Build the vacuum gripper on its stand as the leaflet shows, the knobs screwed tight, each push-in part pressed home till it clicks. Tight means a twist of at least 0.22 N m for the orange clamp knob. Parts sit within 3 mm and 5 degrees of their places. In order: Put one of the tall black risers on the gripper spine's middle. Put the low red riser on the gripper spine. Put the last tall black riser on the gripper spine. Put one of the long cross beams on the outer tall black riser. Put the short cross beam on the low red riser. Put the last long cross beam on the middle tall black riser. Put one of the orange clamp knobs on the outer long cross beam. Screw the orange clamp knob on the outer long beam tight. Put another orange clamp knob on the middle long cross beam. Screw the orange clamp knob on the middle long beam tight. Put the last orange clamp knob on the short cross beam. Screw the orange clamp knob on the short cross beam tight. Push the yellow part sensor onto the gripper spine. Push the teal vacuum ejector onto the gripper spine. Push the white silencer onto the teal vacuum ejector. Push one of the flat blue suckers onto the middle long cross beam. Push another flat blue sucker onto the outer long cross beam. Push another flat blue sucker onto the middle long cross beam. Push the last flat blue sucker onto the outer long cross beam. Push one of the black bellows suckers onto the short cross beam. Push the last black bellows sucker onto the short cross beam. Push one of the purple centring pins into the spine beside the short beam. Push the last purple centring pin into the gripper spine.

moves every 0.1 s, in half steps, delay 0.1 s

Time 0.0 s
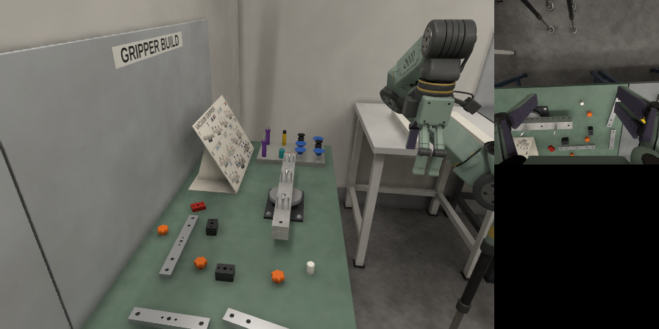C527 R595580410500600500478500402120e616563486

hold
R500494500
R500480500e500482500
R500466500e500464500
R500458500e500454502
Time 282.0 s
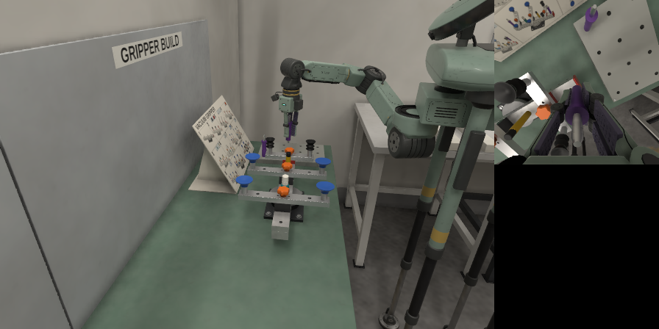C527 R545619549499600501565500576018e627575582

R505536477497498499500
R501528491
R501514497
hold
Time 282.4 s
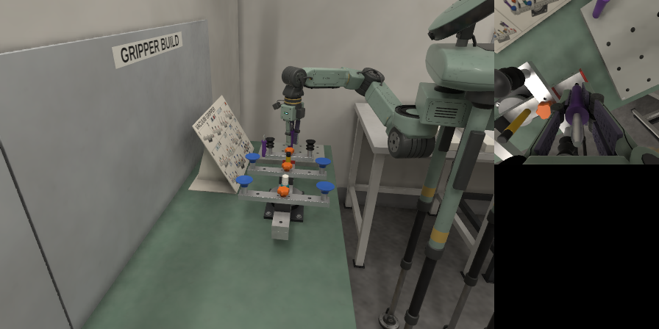C527 R545625546500600500564500577018e627577583

hold
hold
R500506500
R500514500
R500518500
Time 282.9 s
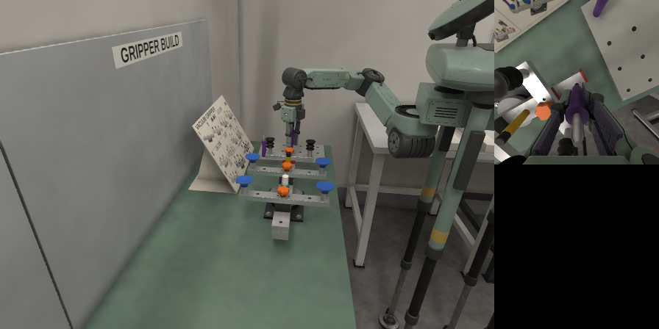C527 R546626546500600500564500577018e627578583

R500520500
R500520500
R500520500
R500520500
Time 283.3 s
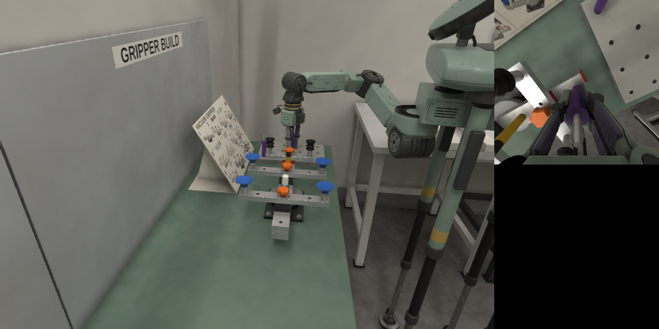C527 R546630546500600500564500577018e627579584

R500520500
R500522500
R500522500
R500516500
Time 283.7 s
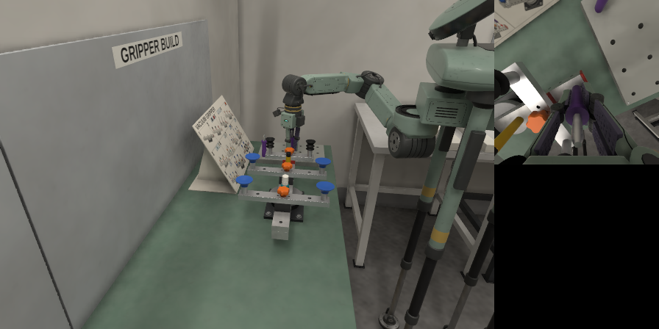C527 R545631546499600500564500577018e627580584

hold
R500512500
R500506500
R500500500
R502494499
hold
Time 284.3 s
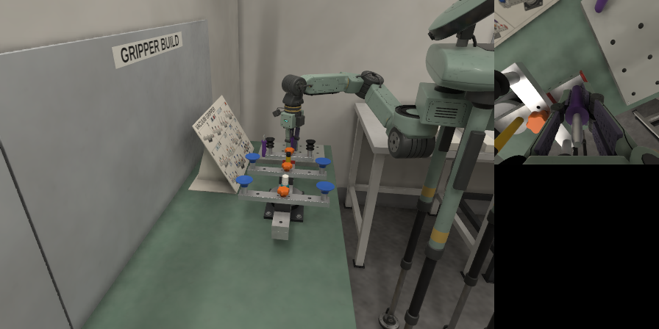C527 R545631546500600500564500577018e627580584

hold
R500494500500500500515
hold
hold
